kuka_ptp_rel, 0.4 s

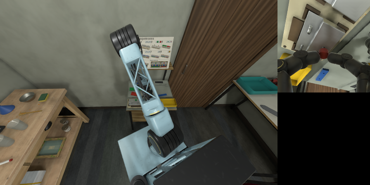R joints -7 47 -25 130 8 2 -21, 510 -216 50, 0 -31 -95, 100 3 -1, 13, tips 0 -19 158, 30 95 176, 0 17 160, -30 98 176. Torso joints 611. Camera 8 171 936, 57 -27 -78, -43 -90 0

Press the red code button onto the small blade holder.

PTP_REL {A1 0.53, A2 0.99, A3 0.54, A4 -0.38, A5 0.04, A6 -0.69, A7 0.13}
GRIP(0.0)
